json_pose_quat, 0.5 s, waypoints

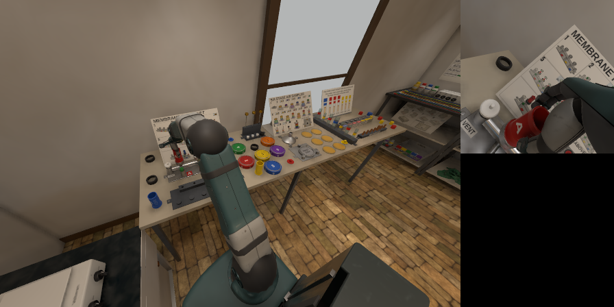R 717 -50 144, 0 0 -100, 100 -10 0, 50, tips 15 14 124, 24 79 125, 7 80 125. Base. Head -38 41. Camera 7 121 709, 60 -47 -65, -62 -79 0
{"arm": {"position": [0.717, -0.050, 0.144], "rotation": [0.000, -0.741, -0.671, 0.000], "gripper": 0.050, "thumb": [0.015, 0.014, 0.124], "index": [0.024, 0.079, 0.125], "middle": [0.007, 0.080, 0.125]}, "base": [0.000, 0.000, 0.000], "head": [-0.664, 0.711]}

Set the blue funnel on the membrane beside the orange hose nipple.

{"arm": {"position": [0.694, -0.018, 0.212], "rotation": [-0.001, -0.725, -0.689, -0.001], "gripper": 0.056, "thumb": [0.015, 0.011, 0.124], "index": [0.024, 0.082, 0.125], "middle": [0.007, 0.083, 0.125]}}
